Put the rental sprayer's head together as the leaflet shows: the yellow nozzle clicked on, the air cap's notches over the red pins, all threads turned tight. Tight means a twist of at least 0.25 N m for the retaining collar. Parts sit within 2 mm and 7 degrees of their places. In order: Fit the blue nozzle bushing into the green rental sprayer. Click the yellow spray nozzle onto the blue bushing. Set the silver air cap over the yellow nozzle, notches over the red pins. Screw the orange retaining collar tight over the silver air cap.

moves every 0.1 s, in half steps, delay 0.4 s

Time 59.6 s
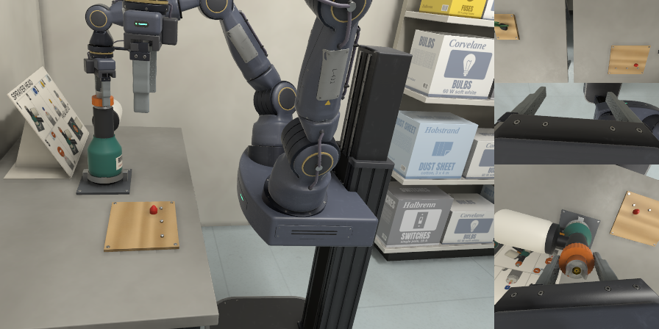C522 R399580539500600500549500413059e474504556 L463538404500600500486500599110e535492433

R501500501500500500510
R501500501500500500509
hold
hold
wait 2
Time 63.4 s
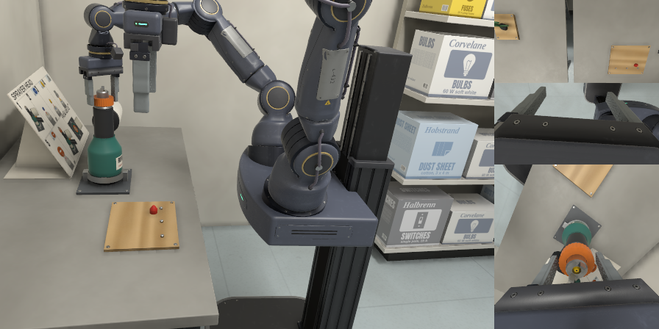C522 R399580539500600500449500414068e465515582 L463538404500600500486500599110e535492433

R501498501500442500500
R501500501500470500500
hold
hold
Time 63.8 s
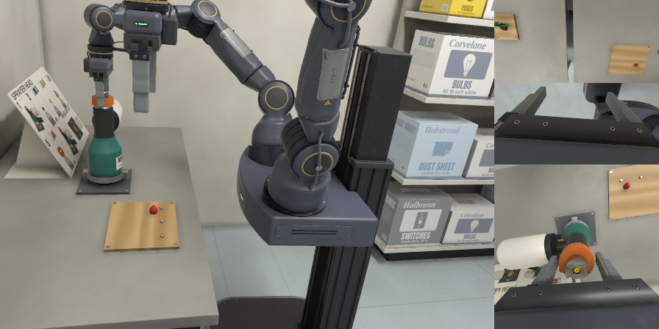C522 R399580539500600500524500403068e463518585 L463538404500600500486500599110e535492433

R503498500499502501485
hold
R501498501500500500500
hold
hold
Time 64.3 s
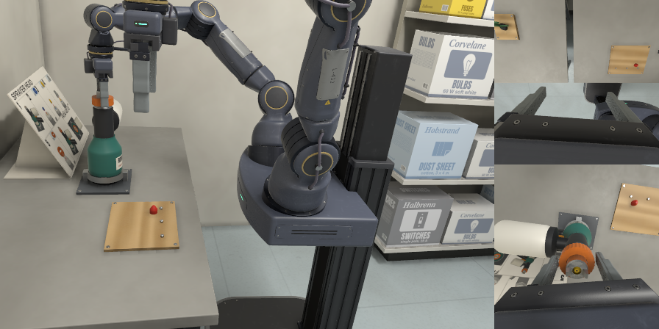C522 R399580539500600500542500409068e462519585 L463538404500600500486500599110e535492433

hold
R501498501500500500493
R501498501500500500504
hold
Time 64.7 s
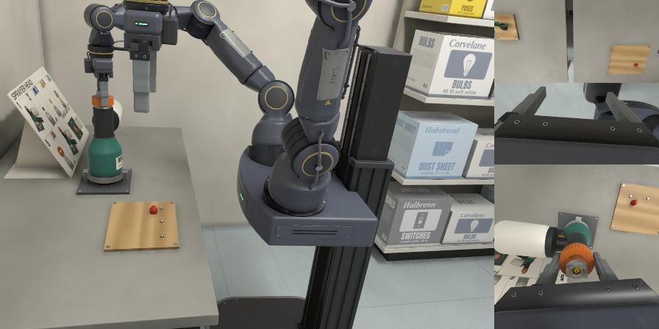C522 R399580539500600500542500409059e462519585 L463538404500600500486500599110e535492433

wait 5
R501500501500528500500
R501500501500558500500
R501500501500588500500e503494492
R501500501500606500500
R501500501500614500500
R501500501500618500500
R501500501500620500500
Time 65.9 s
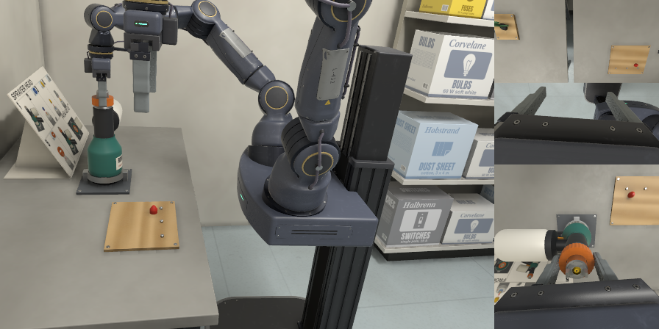C522 R399580539500600500531500405059e463519585 L463538404500600500486500599110e535492433

R503500503500618500500
R503500503500618500500
R503500503500620500500
R503500503500620500500
